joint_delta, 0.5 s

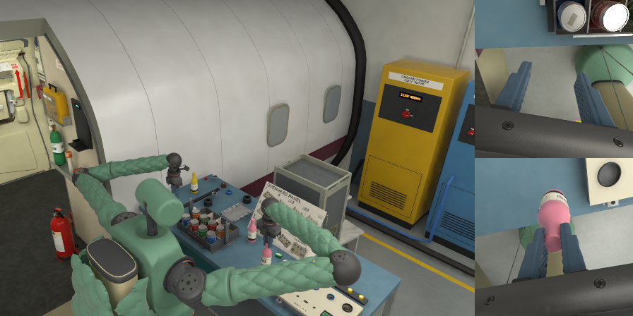R joints 124 52 -112 132 109 -81 73, 552 -183 242, -1 0 -100, 1 -100 0, 16. L joints 91 88 -75 132 101 -102 31, 499 461 240, 0 0 -100, -25 -97 0, 50. Torso joints 662. Base. Camera -604 -1102 1447, 63 62 -46, 71 -70 3

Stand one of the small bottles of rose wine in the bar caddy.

R477370529386529515510484 L501501501503501500502500 B500500500
